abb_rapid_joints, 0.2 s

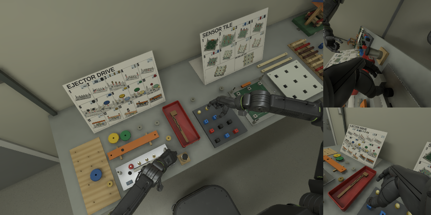R joints 99 60 -97 110 89 -43 51, 537 -139 162, -10 49 -86, 98 20 1, 31, tips 13 10 105, 12 70 105, 5 37 62, -8 34 55, -18 33 50. L joints 97 58 -117 120 85 -27 -36, 466 127 24, 37 -2 -93, -1 100 -3, 28, tips 12 -21 104, 20 -61 105, 5 -61 105, -9 -36 48, -18 -35 44. Torso joints 643. Base. Camera 345 216 940, 37 -18 -91, -44 -90 0
T_ROB_R: MoveAbsJ [99.3,59.6,-96.6,109.9,89.4,-43.3,51.1], vmax, fine, tool0;
T_ROB_R: g_MoveTo 31.2;
T_ROB_R: Set_thumb [12.6,9.5,104.5];
T_ROB_R: Set_index [12.3,69.7,105.4];
T_ROB_R: Set_middle [5.1,37.0,62.5];
T_ROB_R: Set_ring [-8.3,33.6,55.5];
T_ROB_R: Set_little [-18.0,32.9,50.2];
T_ROB_L: MoveAbsJ [97.5,57.7,-116.9,119.6,85.4,-26.6,-35.8], vmax, fine, tool0;
T_ROB_L: g_MoveTo 27.7;
T_ROB_L: Set_thumb [12.0,-20.6,103.6];
T_ROB_L: Set_index [20.1,-60.5,105.0];
T_ROB_L: Set_middle [5.2,-61.3,105.2];
T_ROB_L: Set_ring [-8.6,-35.7,47.6];
T_ROB_L: Set_little [-18.3,-34.8,43.7];
Set_torso [642.5];
Set_base [0.0,0.0,0.0];

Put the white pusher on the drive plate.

T_ROB_R: MoveAbsJ [99.3,59.5,-96.6,109.9,89.3,-43.3,51.2], vmax, fine, tool0;
T_ROB_R: g_MoveTo 31.9;
T_ROB_R: Set_thumb [12.5,9.5,104.5];
T_ROB_R: Set_index [12.4,69.5,105.4];
T_ROB_R: Set_middle [5.1,37.0,61.8];
T_ROB_R: Set_ring [-8.3,33.6,55.4];
T_ROB_R: Set_little [-17.8,32.9,50.3];
T_ROB_L: MoveAbsJ [97.4,57.8,-116.9,119.5,85.6,-26.5,-36.1], vmax, fine, tool0;
T_ROB_L: g_MoveTo 42.4;
T_ROB_L: Set_thumb [13.0,-10.1,104.1];
T_ROB_L: Set_index [20.2,-67.0,105.0];
T_ROB_L: Set_middle [5.2,-63.9,105.1];
T_ROB_L: Set_ring [-8.6,-35.7,50.6];
T_ROB_L: Set_little [-18.2,-33.8,46.2];
